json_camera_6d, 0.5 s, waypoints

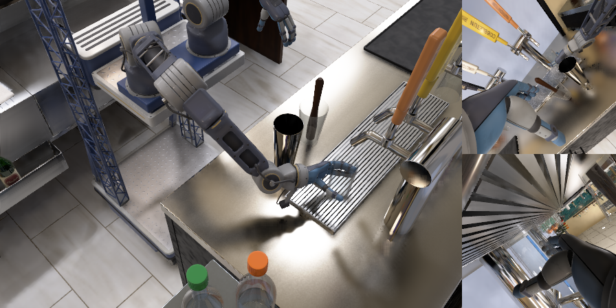R 306 85 1185, 87 43 -23, 47 -60 65, 81, tips 13 -8 103, 18 90 103, 4 87 105, -11 87 103. L 118 -332 1237, 2 64 77, -72 -52 45, 81, tips 13 10 103, 18 -89 104, 3 -89 105, -11 -90 102. Camera 1059, -2 -64 -77
{"right": {"position": [0.306, 0.085, 1.185], "rotation": [-0.144, 0.674, 0.724, 0.468, -0.598, 0.650], "gripper": 0.081, "thumb": [0.013, -0.008, 0.103], "index": [0.018, 0.090, 0.103], "middle": [0.004, 0.087, 0.105], "ring": [-0.011, 0.087, 0.103]}, "left": {"position": [0.118, -0.332, 1.237], "rotation": [-0.689, 0.567, -0.451, -0.724, -0.522, 0.450], "gripper": 0.081, "thumb": [0.013, 0.010, 0.103], "index": [0.018, -0.089, 0.104], "middle": [0.003, -0.089, 0.105], "ring": [-0.011, -0.090, 0.102]}}

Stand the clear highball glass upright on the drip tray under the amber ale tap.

{"right": {"position": [0.299, 0.082, 1.186], "rotation": [-0.143, 0.675, 0.724, 0.468, -0.598, 0.650], "gripper": 0.081, "thumb": [0.013, -0.012, 0.103], "index": [0.018, 0.090, 0.104], "middle": [0.004, 0.090, 0.105], "ring": [-0.011, 0.090, 0.102]}, "left": {"position": [0.118, -0.332, 1.237], "rotation": [-0.689, 0.567, -0.451, -0.724, -0.522, 0.451], "gripper": 0.081, "thumb": [0.013, 0.010, 0.103], "index": [0.018, -0.089, 0.104], "middle": [0.003, -0.089, 0.105], "ring": [-0.011, -0.090, 0.102]}}
